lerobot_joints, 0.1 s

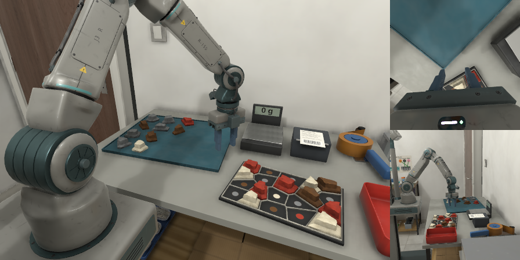R joints -2 33 -37 112 28 44 -103, 477 -214 85, 0 0 -100, 78 -62 0, 48. Torso joints 525. Base. Camera -179 -363 455, 84 33 -43, 36 -93 -1
{"j1.pos": -1.8, "j2.pos": 33.4, "j3.pos": -36.8, "j4.pos": 111.6, "j5.pos": 28.2, "j6.pos": 43.9, "j7.pos": -102.6, "grip.pos": 44, "t1.pos": 525.1, "forward.pos": 0.0, "left.pos": 0.0, "turn_left.pos": 0.0}

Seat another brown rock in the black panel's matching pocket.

{"j1.pos": -11.7, "j2.pos": 36.0, "j3.pos": -40.4, "j4.pos": 107.8, "j5.pos": 30.9, "j6.pos": 47.9, "j7.pos": -84.2, "grip.pos": 44, "t1.pos": 525.3, "forward.pos": 0.2, "left.pos": 0.0, "turn_left.pos": 0.0}
